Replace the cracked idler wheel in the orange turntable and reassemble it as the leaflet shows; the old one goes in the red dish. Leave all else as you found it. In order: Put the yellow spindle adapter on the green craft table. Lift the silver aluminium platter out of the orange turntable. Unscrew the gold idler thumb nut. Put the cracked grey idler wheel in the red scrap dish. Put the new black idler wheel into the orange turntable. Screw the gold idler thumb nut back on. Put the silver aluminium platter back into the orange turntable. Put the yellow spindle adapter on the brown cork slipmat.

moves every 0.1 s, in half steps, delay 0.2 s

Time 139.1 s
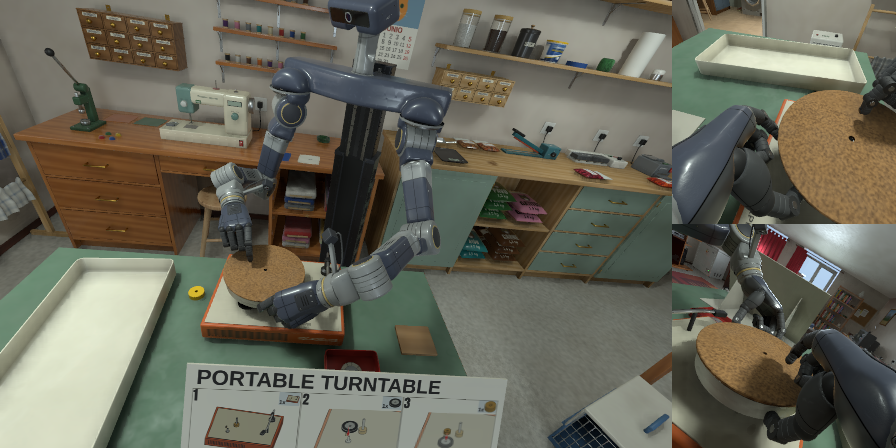C534 R464630395530585456522449417043t514507619i515586620m507543574r490541566l479539559e451638506 L487635365466578553583498556042t512493619i515415620m507456574r490460566l479461560e574612411

R512522495 L487524519
R512516495 L487516519i504503501
R510510496t502510498 L489510520
Lt508499500
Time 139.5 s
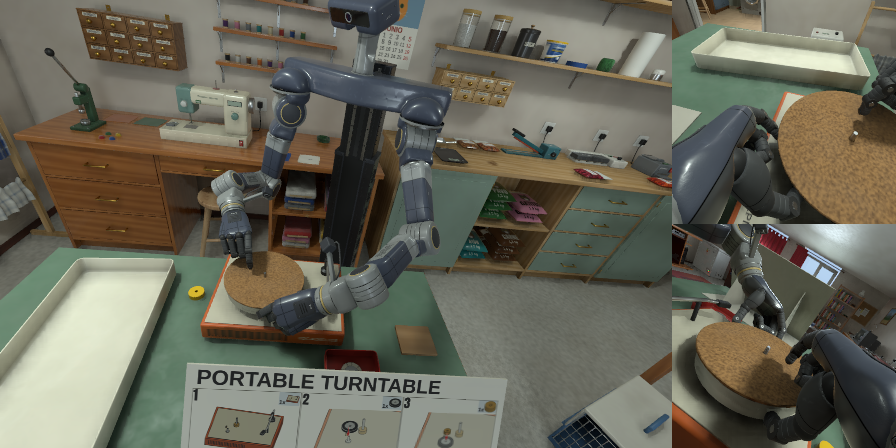C534 R464636395530585456522449417043t514507619i515586620m507543574r490541566l479539559e454639507 L487641366467578553583498556043t513493619i515414619m507456574r490460566l479461560e574613412

Li504503501
R510502494 L486504520
Lt507498500
Rt502507502i500504505 Lt507499502i504500506
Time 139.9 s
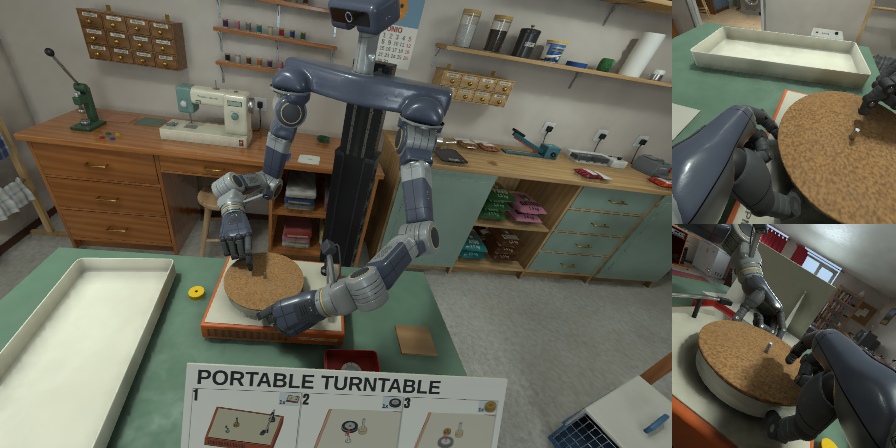C534 R464637395530585456522449417042t514508619i515586620m507543574r490541566l479539559e455639507 L487641366466578553583498555044t514494619i516414620m507456574r490460566l479461560e573613412

R509502495t497503506i500506505 L487504519t503502506i504498508
R509502498t497503506 L489504518t508501506i504496507
R504502505t504506505 L494504511t509497504
R499504508t507507504 L500502506t510494502i503505502
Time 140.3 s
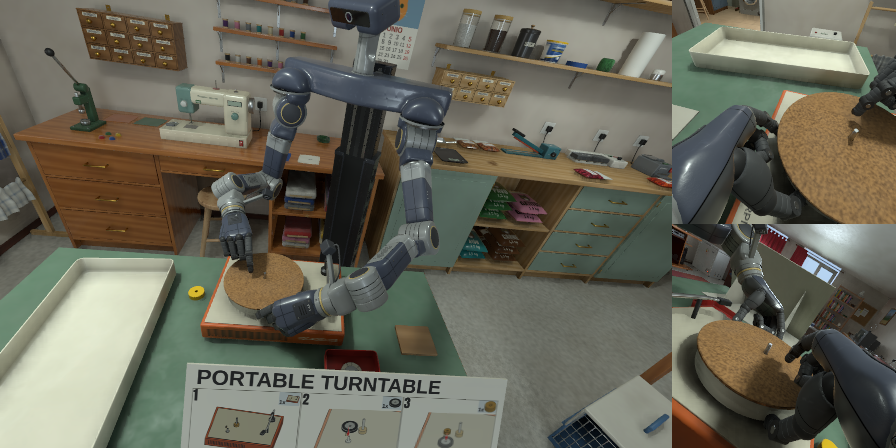C534 R464636395530584455522448417049t510504623i515592625m507543574r490541566l479539559e455639507 L487641366467577554584498555053t513499624i517406626m507456574r490460566l479461560e573613412

R498506510t508506502 L501502502t504489500i499504501
R498504513t508504501 L500500497t501490499i498506500m500500498r500500498l500499498
R496496517t508501500 L503492495t499491499i497505500m500500497
R493486519t505498499 L508482488
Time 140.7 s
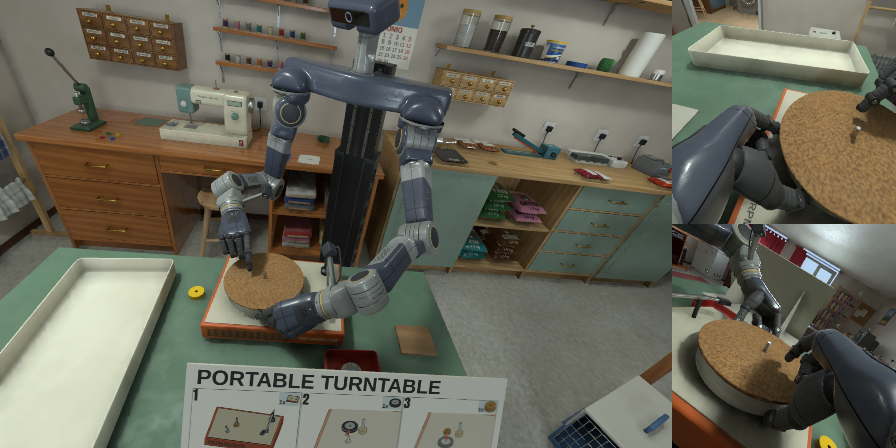C534 R463636397530584455522448417043t515510626i515592625m507543574r490541566l479539559e457639508 L488642365467577555584498554047t516494625i517407627m507456574r490460566l479461559e573612412

R487472522t499494499 L515468481t500498501i499502500r500500499l500500499
R483464523501500502500t496494499i500496497 L520456477499498498500t500499501i500503500m500500499r500499498l500500499
R471468512508500506500t496499495i501487484 L528444481496494495500t500498501i500504500m500500498l500500498
R462478496514500509500t498507487e409476481 L538436488492490491500t499510499i499496498m500500503r500500503l500501502
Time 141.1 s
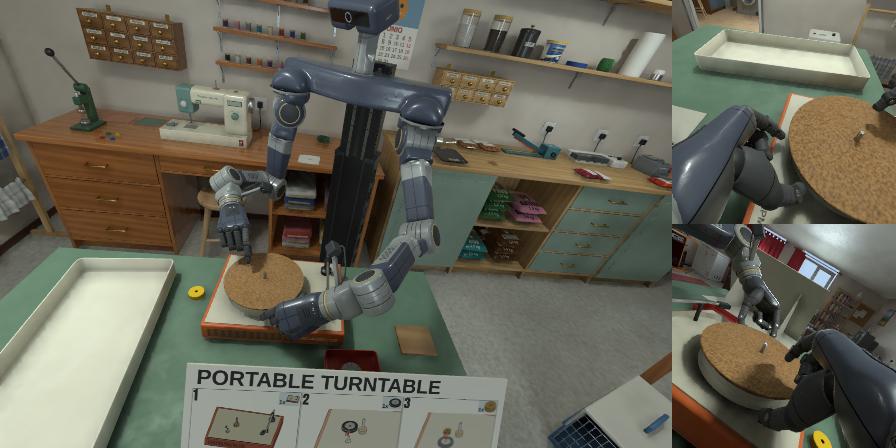C534 R461631401531584455522448417046t518506625i515591625m507543574r490541566l479539559e457639509 L491636361467577554584497554039t516488625i516412627m507456571r490460564l479460557e573609409

R455492478520498514500t499509483i500497492 L547440496487484485500t500501500i500500499m500500503r500501503
R448502465527496519500t500508490i500499499 L554450504484480482500t500490499i500511500m499500500r499500500l501500500
R443510456528498520500t500511500i502488496m500500498r500500498l500500499 L558468505483478480500t500505500i500497500m500500501r500500501l500500501e555498511
R444518454528498520500t500500498i500498497m499500500r500499500l500500501 L561482506482476479500m500500501
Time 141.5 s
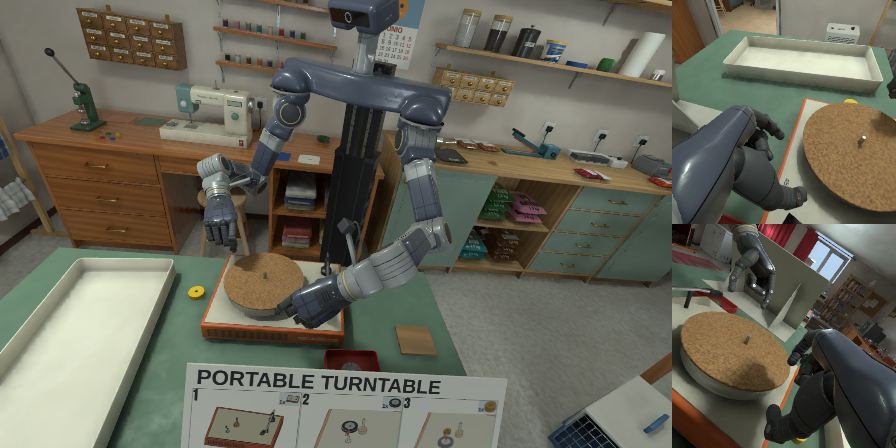C534 R450630397522593469528464411033t516514610i515581612m507543574r490541566l479539559e435631502 L500624359470585543577495564039t515489625i515414626m506456573r490460565l479461559e582608409

R445532455527498522500t500504498i500496500m500500499r500500499l500500499 L561490506482476479500i500490499
R446546457527498522500t500495496i499507501m500500501r500500501l500500501 L559494507483478480500
R454558466524498519500 L559494507484478479500
R464560473517498514500t500496499 L559494507483476478500
